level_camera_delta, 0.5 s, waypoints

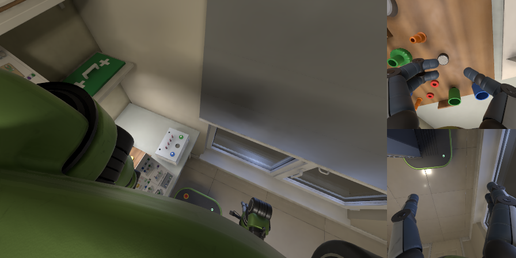R 251 921 -47, 5 99 10, 42 -11 90, 126, tips 0 -75 146, 12 74 147, -12 74 147. L -537 961 109, 0 100 -1, 63 -1 -78, 42, tips 0 30 129, 12 -29 131, -12 -29 130. Base. Head 25 62. Camera 1040, 0 88 47, 100 0 0

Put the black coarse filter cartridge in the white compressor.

R500500500i500500500m500500500 L497508501500501500499t500500500i500500500m500500500 B500500500 E500500
